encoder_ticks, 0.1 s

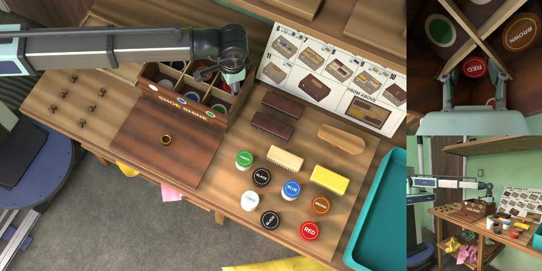R joints -30 89 182 163 0 -89 160, 750 397 39, 0 0 -100, -76 65 0, 56. Torso joints 588. Base. Camera 988 -167 1236, -18 31 -93, 89 46 -2
1712,3063,182,163,2048,1033,3871,56,588,0,0,2048

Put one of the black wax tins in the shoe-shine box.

1712,3087,182,163,2048,1009,3871,56,588,0,0,2048
